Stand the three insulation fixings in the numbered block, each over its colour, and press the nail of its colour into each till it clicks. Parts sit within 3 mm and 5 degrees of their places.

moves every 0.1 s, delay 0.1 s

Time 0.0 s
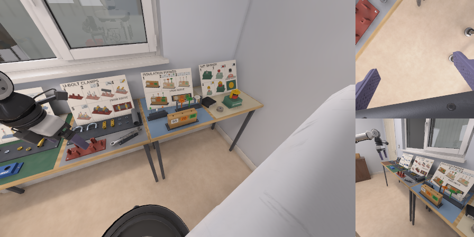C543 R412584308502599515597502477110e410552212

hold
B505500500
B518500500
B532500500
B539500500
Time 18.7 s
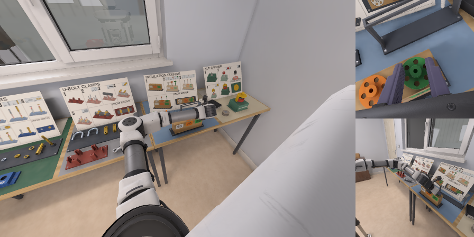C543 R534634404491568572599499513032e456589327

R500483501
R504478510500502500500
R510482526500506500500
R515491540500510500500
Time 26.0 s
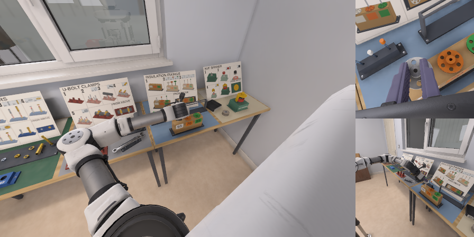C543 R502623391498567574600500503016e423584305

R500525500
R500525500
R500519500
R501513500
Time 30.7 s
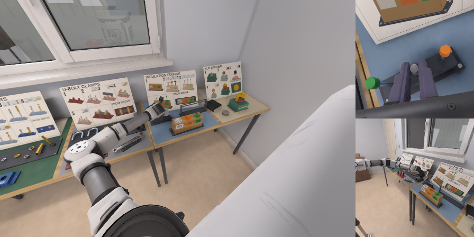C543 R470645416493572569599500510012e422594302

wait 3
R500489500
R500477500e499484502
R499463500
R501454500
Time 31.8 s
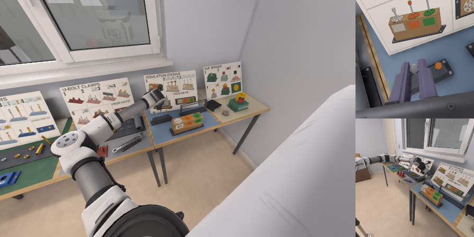C543 R473620414493572569599500510012e421579302

R539488471500502500500
R540497469500502500500e503493503
R541502469e504494505
R539502470500502500500
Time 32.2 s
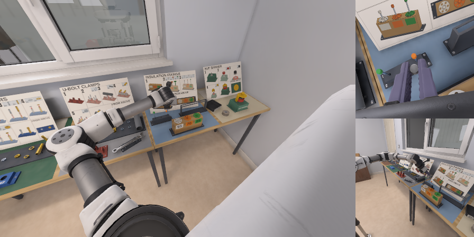C543 R488615401494571570600500508012e422576303

R534502475
R525503481
R516505488
R508508494
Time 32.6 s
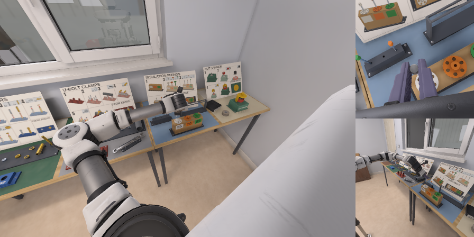C543 R500617392495571570600500507012e425576306

R503506498
hold
R500500500
hold
R500501500
R500504500498501500500
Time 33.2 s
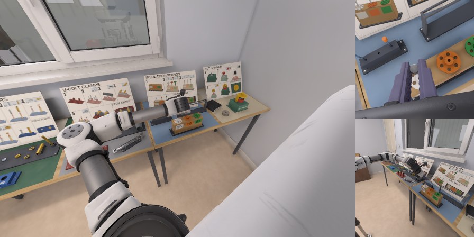C543 R502618391495571570600500507012e425577307

R499508501497501500500
R499510501497500500500
R500512500
R500515500
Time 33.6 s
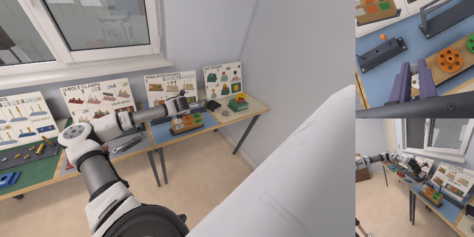C543 R502622391496574567600500506012e426579307

R500517500
R500516500
R500514500
R500515500
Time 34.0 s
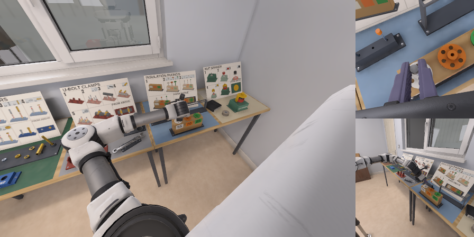C543 R502628391496573568600500506012e426582307

R500515500
R500514501
hold
hold
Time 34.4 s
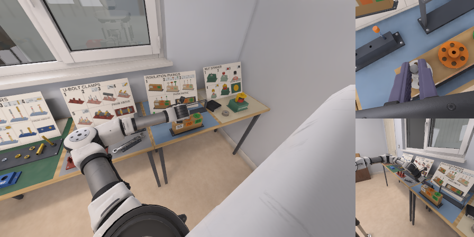C543 R502630391496573568600500506012e425584307

R500506500
R500503500498500500516
hold
hold
hold
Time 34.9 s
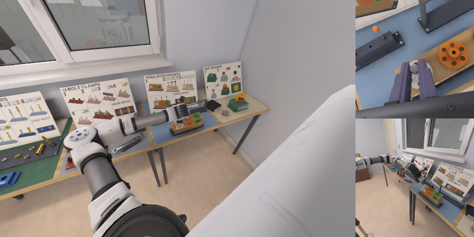C543 R502630391495574568600500506019e426583307

hold
hold
R500497501
R500486501
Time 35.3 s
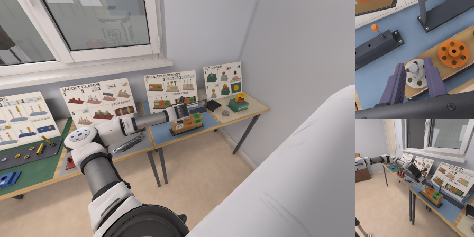C543 R502630391496574567600500506028e426583307

R497476503
R487477516501499500500
R475486532502499500500e499491498
R468497542502499500500
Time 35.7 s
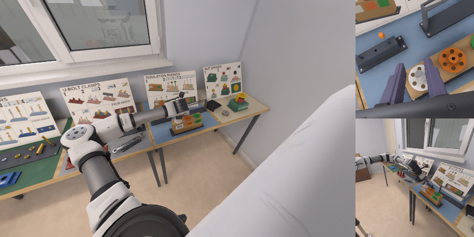C543 R498622396495573568600500507028e425579307

R466504545502498500500
R467511544
R470518539502499500500
R478520528
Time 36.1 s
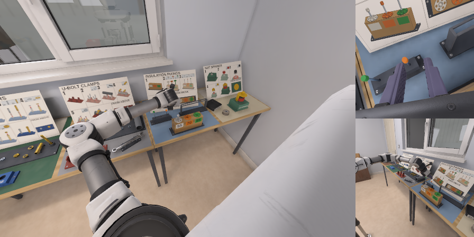C543 R485623414494572569600500509028e426580308

R487516518
R495510508
hold
hold
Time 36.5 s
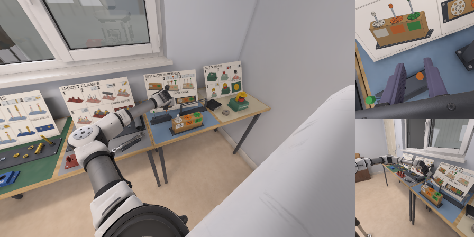C543 R480628420494571570600500509028e427583309

hold
R500509500
R500518499
R501524499
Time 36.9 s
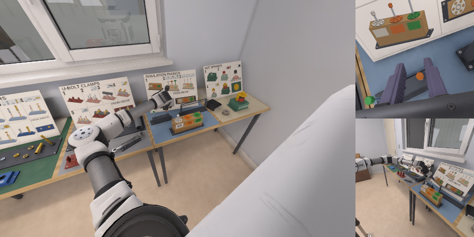C543 R480631420494571570600500509028e427585309

R501523499
R501518499
R500513499
R500506500
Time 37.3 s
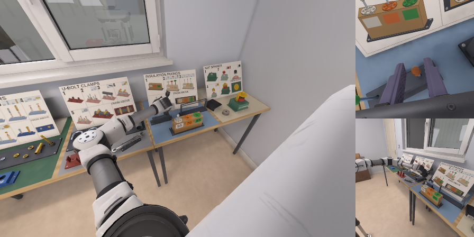C543 R480639420494571570600500509028e428590309

hold
hold
R500500500500500500472
hold
hold
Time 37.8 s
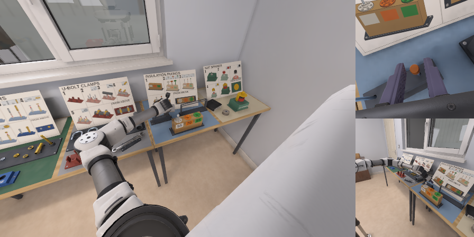C543 R480640420494571570600500509028e428590309

hold
hold
hold
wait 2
R500489500
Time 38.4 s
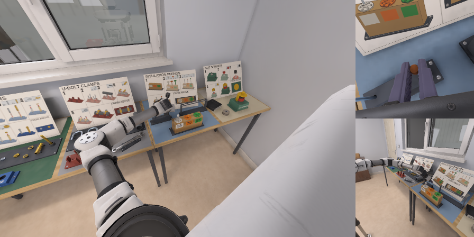C543 R480640420494571570600500509012e428590309

R500476500
R500461500
R501453500
R505449497
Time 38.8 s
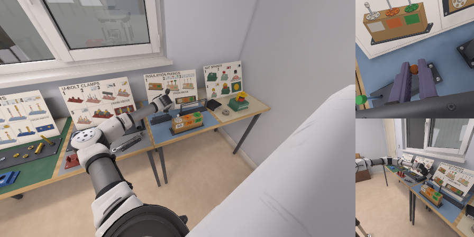C543 R480629420494571570600500509012e427583309

R513451492e502470501
R526463485500501500500
R538477478499502500500
R545491474499503500500
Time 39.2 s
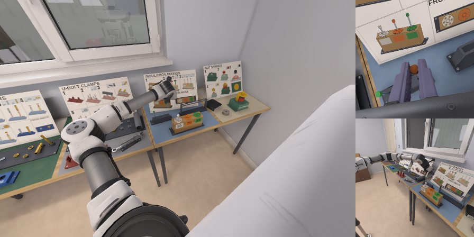C543 R488611415494571570600500508012e429573310

R547498473500503500500
R547501473500503500500
R545502474
R538502477500502500500
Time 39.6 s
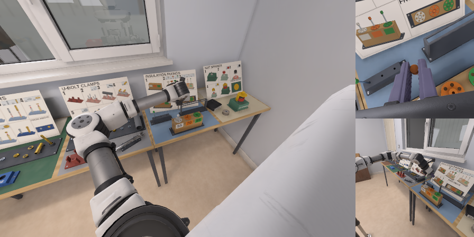C543 R507610404497571570600500504012e434572314

R529503482500502500500
R518505489
R510508495
R504507498
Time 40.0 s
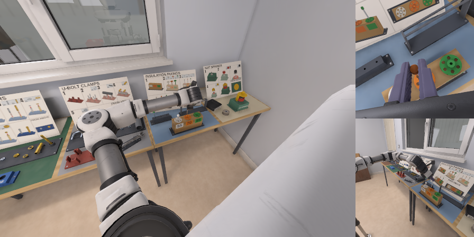C543 R517612397498571570600500502012e437572317

hold
hold
hold
R499503501498500500500
R498507502497500500500
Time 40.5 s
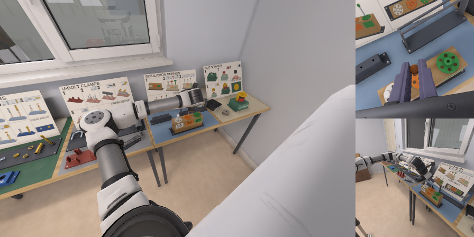C543 R518613397498571570600500502012e438573317

R499510502
R500512501
R500515500
R500517500
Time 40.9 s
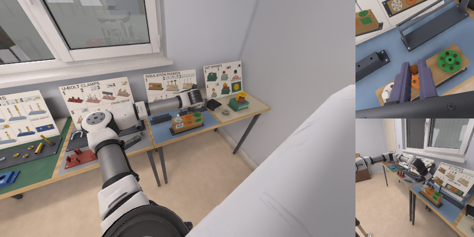C543 R518617398498573568600500502012e438575317

R500516500
R500514500
R500514500e500502500
R500514500e500502500
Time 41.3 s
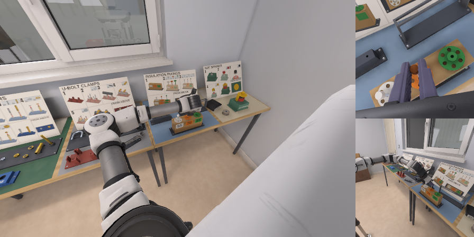C543 R518622398498572569600500502012e438577318

R500513501
hold
R499508500
hold
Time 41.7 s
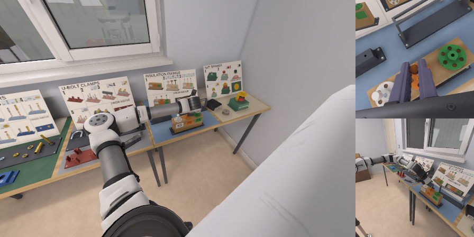C543 R518623398498572569600500502012e438577318

hold
R500505501
R500503501498500500516
R500502500
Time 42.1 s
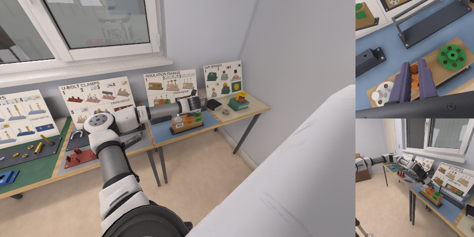C543 R518623398498572569600500502012e438577317

hold
hold
R500502500
Re501495501
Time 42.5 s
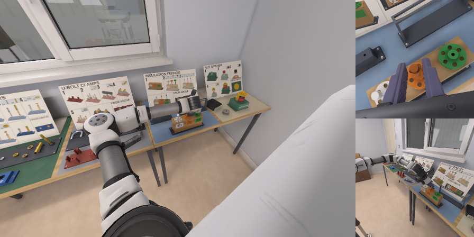C543 R518623398498573568600500502028e438577317

R500498500
R500489500
R497481500
R484475504
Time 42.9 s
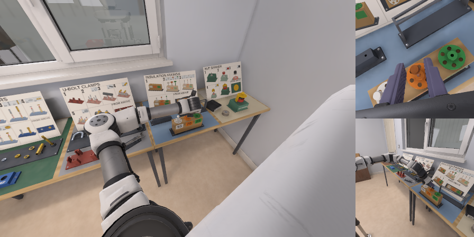C543 R517622398498573568600500502028e437576317

R470479507500499500500
R457490511501498500500
R451498512501498500500
R447503512501498500500
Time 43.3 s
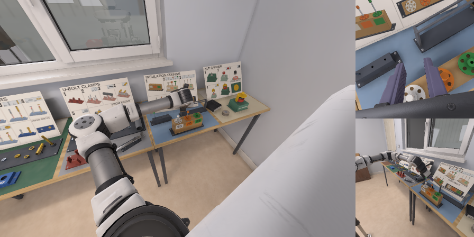C543 R502617402497573569600500504028e429574310

R447503512501498500500
R448504512501497500500
R448505512
R449506512501498500500
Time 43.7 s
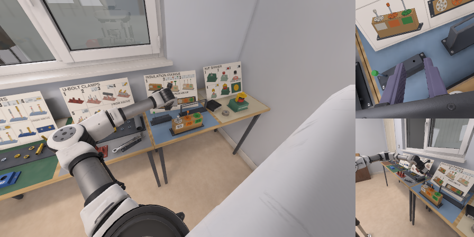C543 R480618407495572569600500507028e420577301

R450508512501497500500
R457518510
R466526507
R477526505
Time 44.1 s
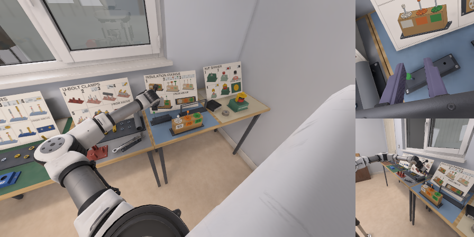C543 R462625411493571570600500510028e416582295

R486518503
R494509501
hold
hold
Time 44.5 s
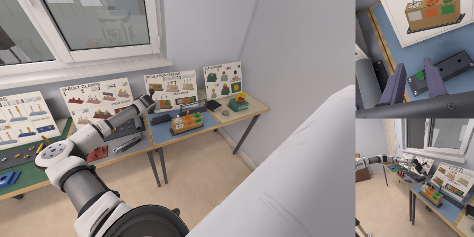C543 R458630412493571570599500510028e415585294

R500500500
R500502500
R502510499e500501500
R503519498
R503520499
R501516500
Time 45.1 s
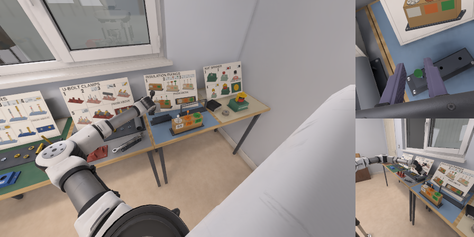C543 R459634412493571570599500510028e415586294

R500509500
hold
hold
R500500500500500500472
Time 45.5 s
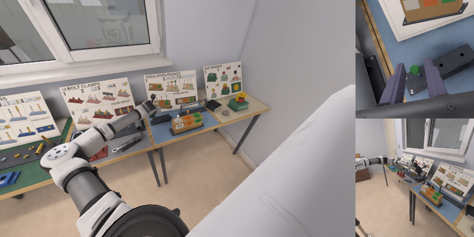C543 R459638412493571570599500510028e415588294

hold
hold
hold
hold
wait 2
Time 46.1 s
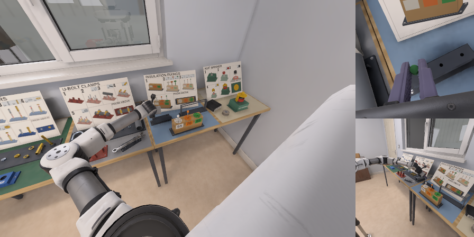C543 R459638412493571570599500510012e415588294

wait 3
R500487500
R500473500
R500457500
R502448500
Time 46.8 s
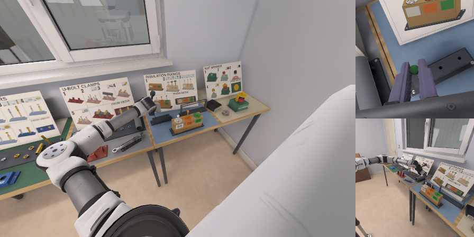C543 R459628412493571570599500510012e415583294

R510445499
R521450498
R537466497500501500500e512475513
R550481496500502500500e516484519
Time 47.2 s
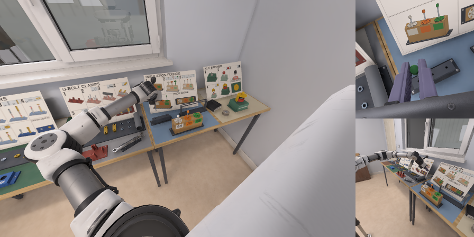C543 R468608411494571570600500510012e418571297

R557493495500502500500e519490522
R559499494500502500500e522495525
R559502494500502500500
R559501494500502500500
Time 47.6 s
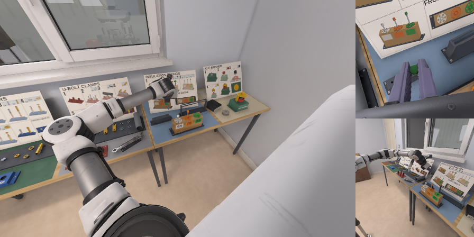C543 R491607408495571570600500507012e427569307

R558501494500502500500
R558501494500502500500
R559501494500502500500
R557501495500502500500
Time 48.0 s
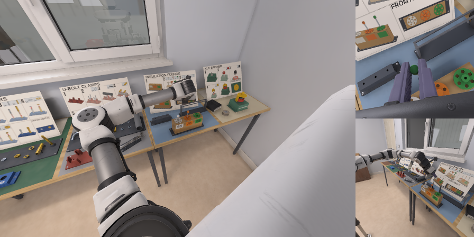C543 R516608405497571570600500504012e440568318

R549501495
R539501496500501500500
R525504497
R513508499
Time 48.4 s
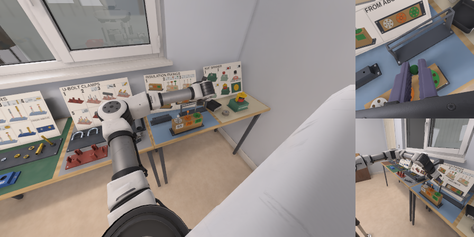C543 R532608403498571570600500503012e451568324

hold
R501503500
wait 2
R501504501498500501500
R503508501497500502500
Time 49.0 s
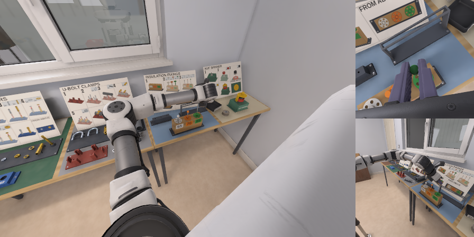C543 R533610403498571570600500502012e453569325

R503510501
R501511501
R499514500
R500518499
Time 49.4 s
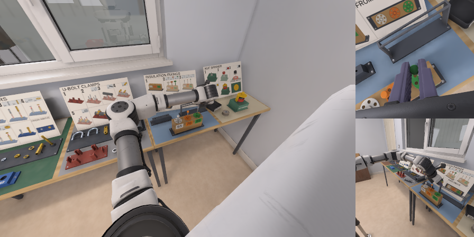C543 R534614404497573568600502502012e454571326

R500517500
R500514501
R500514501
R500514501499500500500
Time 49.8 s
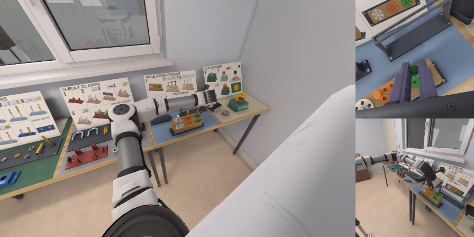C543 R534620404497573569600502502012e454574326

R500514501
hold
R499507500
hold
hold
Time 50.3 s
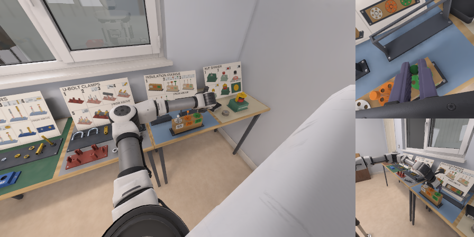C543 R534622404497572569600502502012e454575327

R499504500
R499502500498500500516
hold
hold
R500501500
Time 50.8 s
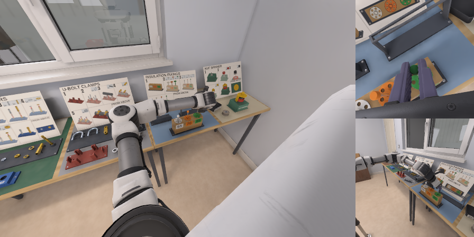C543 R534622404497573568600501502015e454574326

hold
hold
R500498500500500500522
R500490498e500491499
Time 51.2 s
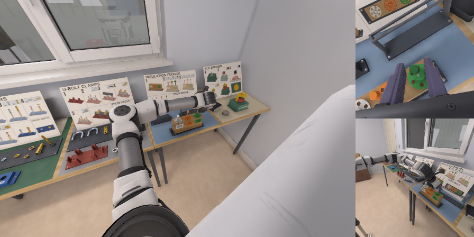C543 R534622404497573568600502502042e454574326

R500480496500500500528
R500468493
R500459492
R500457492
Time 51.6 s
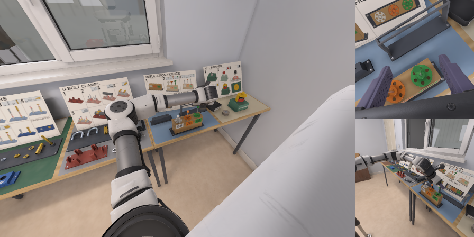C543 R534609401497573568600502502070e453567325

R501460493
R501469495
R501479497
R500490498
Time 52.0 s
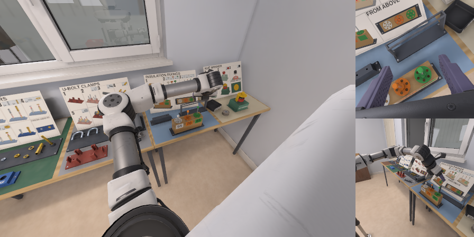C543 R534596399497573568600502502070e453560324

hold
hold
hold
hold
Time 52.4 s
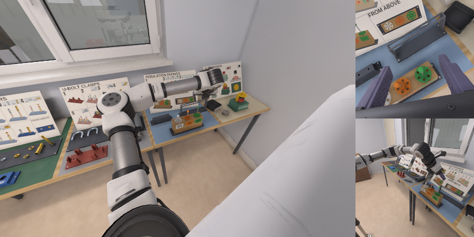C543 R534595399497573568600502502070e453560323

hold
hold
hold
hold
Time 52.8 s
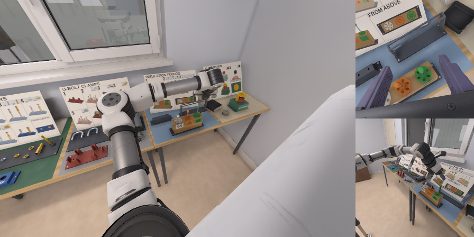C543 R534595399497573568600502502070e453560323

hold
hold
hold
hold
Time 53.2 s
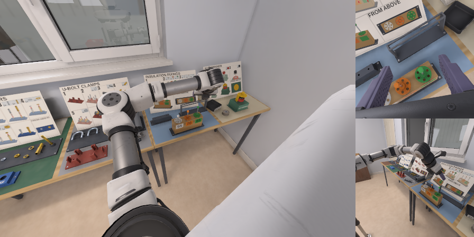C543 R534595399497573568600502502070e453560323

done
